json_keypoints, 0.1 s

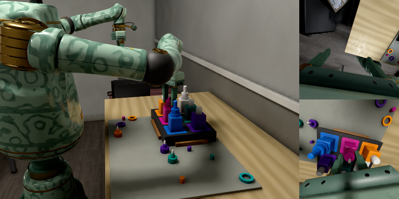R 484 -16 131, 0 1 -100, -37 93 1, 37. L 367 458 254, 1 0 -100, 0 -100 0, 110. Base. Camera 196 -868 449, 22 92 -33, 97 -24 -2
{"right": {"points": [483.9, -16.8, 251.1, 494.7, -42.5, 130.9, 473.5, 10.4, 131.2]}, "left": {"points": [365.7, 458.3, 373.6, 366.6, 393.0, 253.7, 366.6, 523.0, 253.4]}, "base": [0.0, 0.0, 0.000]}

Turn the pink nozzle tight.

{"right": {"points": [483.9, -15.8, 251.6, 490.3, -30.8, 131.5, 477.7, 0.7, 131.7]}, "left": {"points": [365.8, 458.4, 373.4, 366.7, 393.1, 253.6, 366.7, 523.1, 253.3]}}
